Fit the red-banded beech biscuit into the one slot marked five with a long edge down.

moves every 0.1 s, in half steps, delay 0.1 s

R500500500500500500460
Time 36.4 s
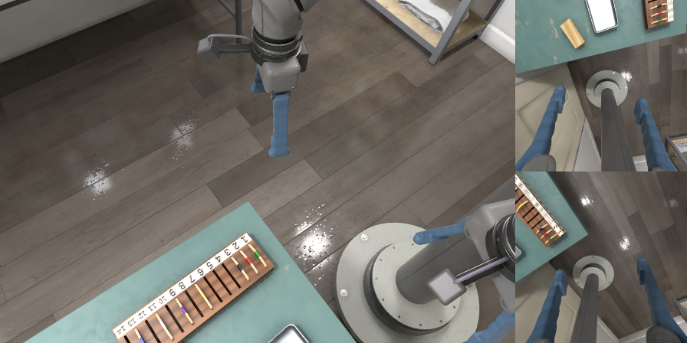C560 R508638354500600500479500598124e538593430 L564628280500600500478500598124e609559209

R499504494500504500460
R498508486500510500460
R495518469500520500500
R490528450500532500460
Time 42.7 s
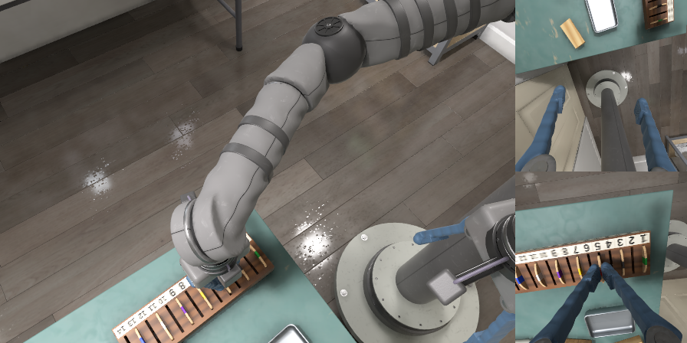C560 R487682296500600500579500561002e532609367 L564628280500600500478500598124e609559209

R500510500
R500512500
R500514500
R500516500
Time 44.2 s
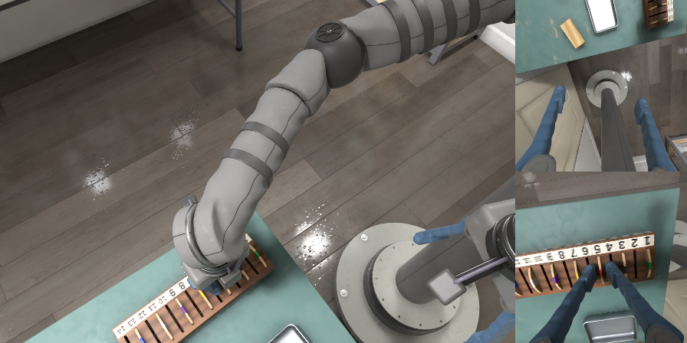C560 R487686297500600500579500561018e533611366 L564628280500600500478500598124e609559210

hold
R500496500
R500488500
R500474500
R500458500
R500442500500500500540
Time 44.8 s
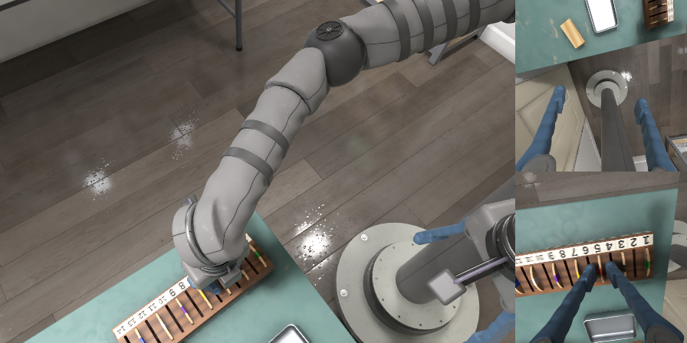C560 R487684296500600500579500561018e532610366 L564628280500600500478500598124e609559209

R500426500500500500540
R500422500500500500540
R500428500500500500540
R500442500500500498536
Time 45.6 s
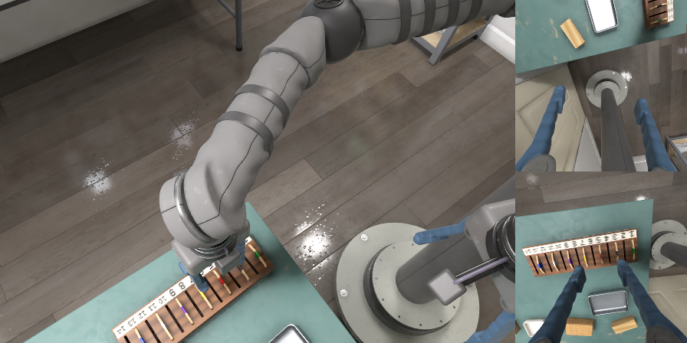C560 R487664296500600500579500561061e529600369 L564628280500600500478500598124e609559209

hold
hold
hold
hold
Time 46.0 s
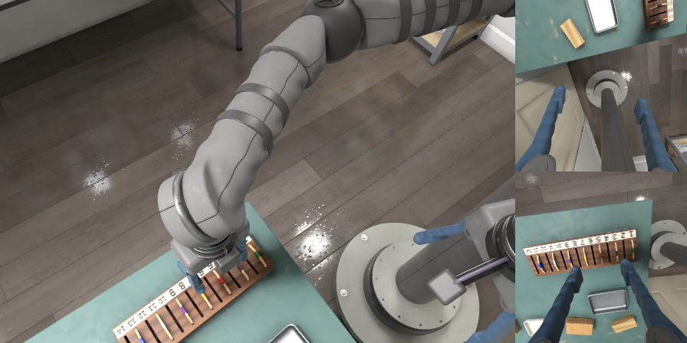C560 R487663296500600500579500561070e529600369 L564628280500600500478500598124e609559209

hold
hold
hold
hold
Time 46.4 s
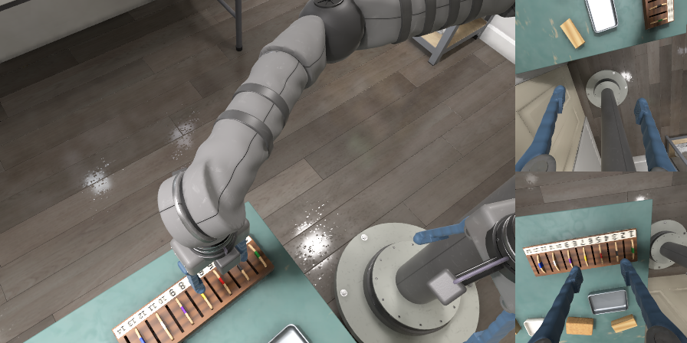C560 R487663296500600500579500561070e529600369 L564628280500600500478500598124e609559210

done
